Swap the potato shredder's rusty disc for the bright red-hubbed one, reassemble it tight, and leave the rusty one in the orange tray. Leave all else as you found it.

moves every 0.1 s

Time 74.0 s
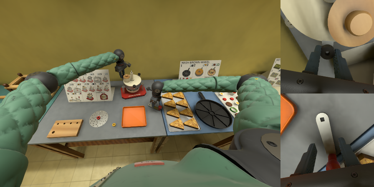C548 R533675370500600500552500585044e651586338 L459646434500600501457500410025e380580333 E486547

L502499497499444499500e513523501
L502499497500445499500
L502499497500459500500
L502497497499481499500
L502496497
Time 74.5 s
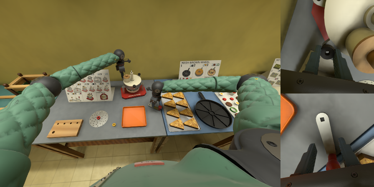C548 R533675370500600500552500585044e651586338 L459646433499600500532501405025e381586333 E486547

L502495497
hold
hold
L502495498
L502487498500501500500
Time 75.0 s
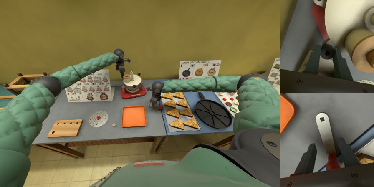C548 R533675370500600500552500585044e651586338 L459645433500600500533500406025e381585332 E486547

L502476497500504500500
L501467496500513499500
L498465493500522499500
L495471477500531500500
L493482458500539500500
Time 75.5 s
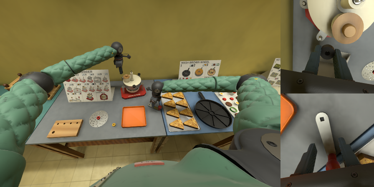C548 R533675370500600500552500585044e650586338 L458630426500600500495500400025e376578332 E486547

L492492446499540500500
L492496442499539500500
L493498442499539500500
L493499443499538500500
L493499441499539500500
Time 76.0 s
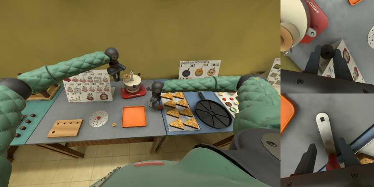C548 R533675371500600500552500585044e651586339 L455629397499600501429500429025e357577319 E486547

L493500441499538500500
L493505442499539500500
L493512444499541500500
L493523450499542500500
L494535457499542500500
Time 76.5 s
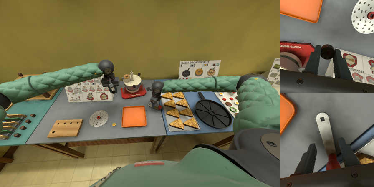C548 R533675371500600500552500585044e651587339 L451636369499600500400499498025e343578306 E486547

L495544464500542500500
L496547469500539499500
L496549471500538499500e494515487
L497549471500538500500
L496548472500538500500
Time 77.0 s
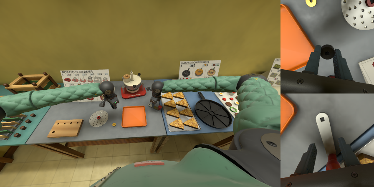C548 R534675371500600500552500585044e651587339 L450663353500600500425500566025e338587298 E486547

L496547473500537500500
L497541477500530500500
L498534482500523500500
L498525490500513500500e503508500
L499518496e504506502
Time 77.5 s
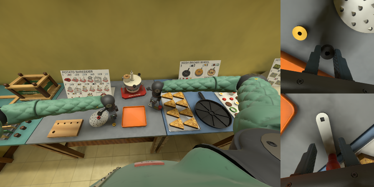C548 R534675371500600500552500585044e651586339 L448682344500600500459500591025e338593294 E486547

L500513499
L500509499500500500515
L499504499500500500513
hold
hold
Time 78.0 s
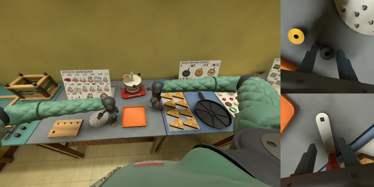C548 R534675371500600500552500585044e651587339 L448686344500600500459500591038e338595294 E486547

hold
hold
L500489500
L501479502500501499500
L505471509500506499500
L509468518500511500500
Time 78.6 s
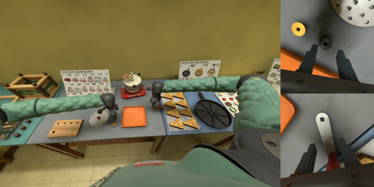C548 R534675371500600500552500585044e651587340 L450677347500600500464500593038e338592295 E486547

L514463526500516501500
L516461531500518500500e517475530
L517459532500519500500
L516459532500519500500
L516458532500519500500
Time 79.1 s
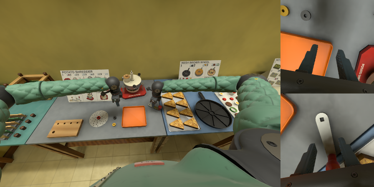C548 R533675371500600500552500585044e651586339 L459656364500600500498500600038e346579309 E486547

L516459531500519500500
L517459531501519500500
L516460531501519500500
L517458533500520500500
L517459532500519500500
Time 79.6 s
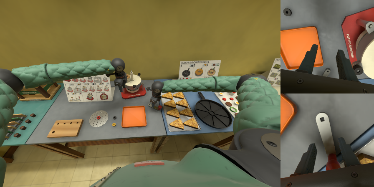C548 R533675371500600500552500585044e651586339 L468635382500600500534500594038e356566321 E486547

L516459532500519500500
L516459531500519499500
L516458531500519499500
L516459531501518500500e529479520
L516458532501519500500
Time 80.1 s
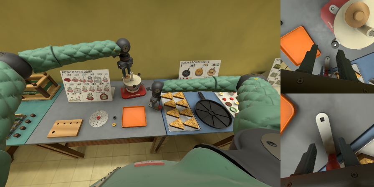C548 R533675371500600500552500585044e651586339 L476615398500600500562500579038e369554330 E486547

L516459532500519500500
L518461534500521500500
L518467535501522500500
L519486537501524500500
L520506539501526500500
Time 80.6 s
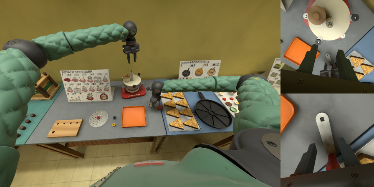C548 R533675371500600500552500585044e650586339 L487599420500600499590500544038e386546339 E486547

L517527533501525500500
L514540528501522500500
L512547525501520500500
L511547523501519500500
L512547522501519500500
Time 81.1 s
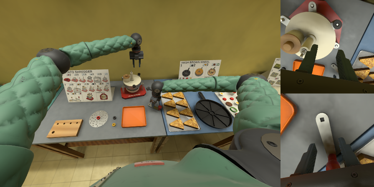C548 R533675370500600500552500585044e650586339 L495621435500600499600500505038e402557345 E486547

L512546522501519500500
L510538519501516500500
L507530514501512500500
L503516507501506500500
L500505500501502500500
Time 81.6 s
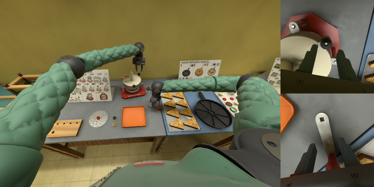C548 R533675370500600500552500585044e650586338 L499637443500600499599500483038e415566348 E486547

hold
hold
L499509498500507500500
L499519499500515500500
L499523499500517500500
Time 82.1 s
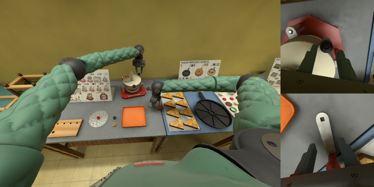C548 R533675371500600500552500585044e650586339 L499641443500600500596500472038e416569348 E486547

L498519499501516500500
L498511498501510500500
L499502498
L499498498500501500500
L499498498500500500462
